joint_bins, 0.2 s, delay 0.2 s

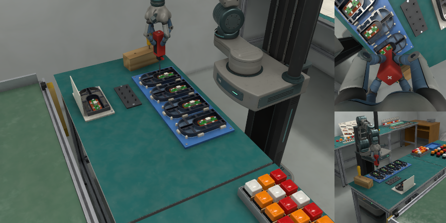R joints 95 -79 0 113 0 67 66, 342 -253 1015, 0 0 -100, 13 -99 0, 35, tips 0 -27 156, 26 0 157, 0 27 157, -28 0 157. Torso joints 581. Base. Camera 936 941 1675, -37 -69 -62, -88 47 -1

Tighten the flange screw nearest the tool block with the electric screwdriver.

128 128 129 128 128 126 129 33 128 128 128 128 128 128 128 128 128 128 128 128 128 128 128 128
